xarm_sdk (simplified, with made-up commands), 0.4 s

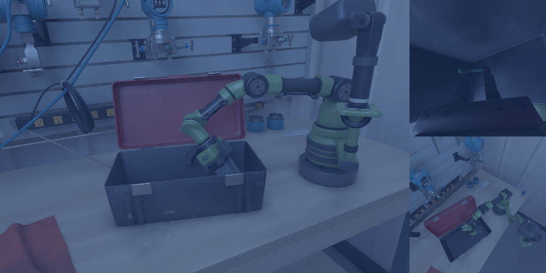R 261 224 73, -63 1 -78, -1 -100 0, 23. Camera 75 871 449, 35 -87 -36, -93 -36 -4
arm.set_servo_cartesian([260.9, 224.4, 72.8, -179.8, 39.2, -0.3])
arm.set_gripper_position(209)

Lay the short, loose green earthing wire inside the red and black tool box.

arm.set_servo_cartesian([257.8, 226.2, 35.0, -180.1, 40.1, 0.2])
arm.set_gripper_position(1)
